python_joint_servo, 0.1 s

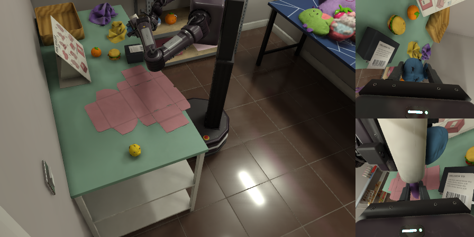R joints 39 58 -55 124 -37 4 -80, 419 1 978, 18 88 -44, 66 -45 -60, 20. L joints 66 51 -72 124 -42 -29 16, 510 2 1020, 58 -58 -57, 54 -26 80, 59. Torso joints 722. Base. Camera 20 1576 2015, 6 -66 -75, -99 -14 4
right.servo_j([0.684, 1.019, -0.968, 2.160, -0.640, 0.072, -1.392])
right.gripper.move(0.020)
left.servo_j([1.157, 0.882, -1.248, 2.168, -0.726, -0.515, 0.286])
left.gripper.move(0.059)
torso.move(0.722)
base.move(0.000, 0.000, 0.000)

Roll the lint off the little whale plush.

right.servo_j([0.661, 1.079, -0.950, 2.201, -0.624, 0.095, -1.383])
right.gripper.move(0.000)
left.servo_j([1.157, 0.883, -1.248, 2.170, -0.726, -0.514, 0.286])
left.gripper.move(0.058)
